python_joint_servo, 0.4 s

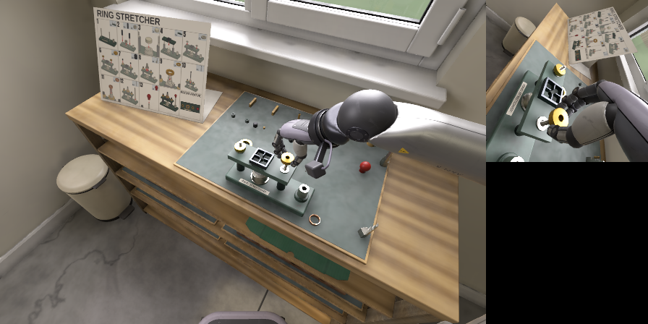R joints 131 65 63 126 95 54 -158, 438 -99 955, 3 -1 -100, 77 64 2, 21, tips 13 21 105, 20 55 105, 5 54 104, -9 36 47. Torso joints 666. Base. Head 0 52. Camera 126 -2 1333, 62 0 -78, 0 -100 0
arm.servo_j([2.289, 1.126, 1.104, 2.207, 1.654, 0.938, -2.749])
arm.gripper.move(0.021)
arm.move_thumb(0.013, 0.021, 0.105)
arm.move_index(0.020, 0.055, 0.105)
arm.move_middle(0.005, 0.054, 0.104)
arm.move_ring(-0.009, 0.036, 0.047)
torso.move(0.666)
base.move(0.000, 0.000, 0.000)
head.move(-0.001, 0.902)

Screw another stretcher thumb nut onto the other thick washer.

arm.servo_j([2.277, 1.127, 1.094, 2.215, 1.632, 0.924, -2.741])
arm.gripper.move(0.006)
arm.move_thumb(0.014, 0.032, 0.102)
arm.move_index(0.019, 0.048, 0.103)
arm.move_middle(0.005, 0.050, 0.103)
